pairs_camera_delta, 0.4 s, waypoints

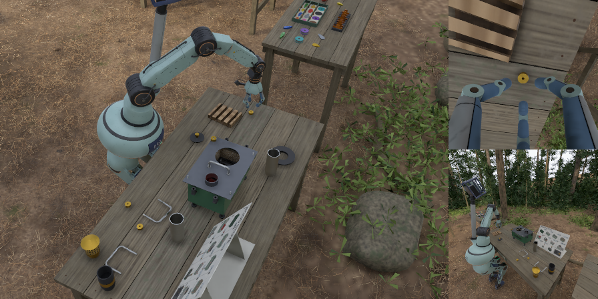R 148 -249 2351, -5 70 71, 70 -48 52, 46, tips 0 -31 146, 27 15 146, -27 16 147. Base. Camera 1575, 5 -70 -71

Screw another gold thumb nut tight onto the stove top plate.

position x=-1 y=+43 z=+41 rotation rx=+0.1 ry=+0.4 rz=-0.3 grip=-1 thumb thumb_x=+0 thumb_y=+0 thumb_z=+0 index index_x=+0 index_y=+0 index_z=+0 middle middle_x=-1 middle_y=+0 middle_z=-1 | base forward=+0 left=+0 turn_left=+0.0
